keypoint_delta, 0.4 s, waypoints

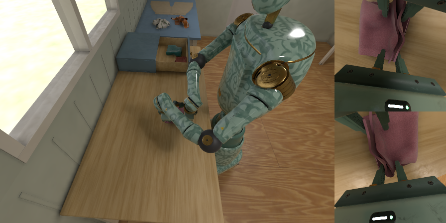R 123 770 591, -7 95 30, 6 -29 95, 28. L 30 773 588, 19 94 28, -8 30 -95, 28. Base. Camera 813, 1 77 63, 100 -2 0

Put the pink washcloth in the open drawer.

R498469495499501468499513471 L495460486495504460496511487 B500500500
